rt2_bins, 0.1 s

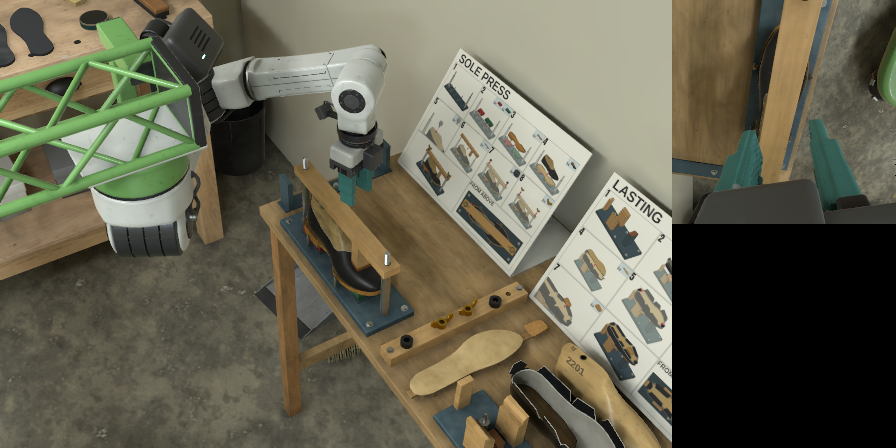R 726 63 251, 0 0 -100, -93 -37 0, 40. Base. Camera 112 -933 1302, 36 62 -70, 87 -50 0

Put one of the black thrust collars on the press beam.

0 128 116 130 128 128 142 147 128 128 128
